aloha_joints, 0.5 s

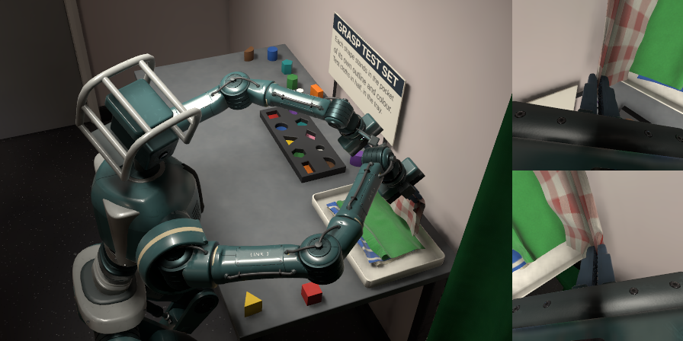R joints 103 31 -90 73 71 -72 -43, 680 -189 198, 64 -2 -77, 77 -2 64, 3. L joints 108 5 -100 58 78 -68 -33, 678 9 198, 64 -1 -77, -77 0 -64, 4. Torso joints 267. Base. Camera -93 -1075 1247, 27 71 -66, 94 -35 0
[1.892, 0.086, -1.747, 1.009, 1.362, -1.195, -0.579, 0.04, 1.799, 0.544, -1.566, 1.281, 1.234, -1.250, -0.752, 0.03, 0.267, 0.000, 0.000, 0.000]

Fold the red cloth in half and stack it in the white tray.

[1.798, -0.060, -1.754, 0.700, 1.272, -1.039, -0.674, 0.06, 1.730, 0.477, -1.564, 1.087, 1.134, -1.071, -0.815, 0.04, 0.267, 0.000, 0.000, 0.000]
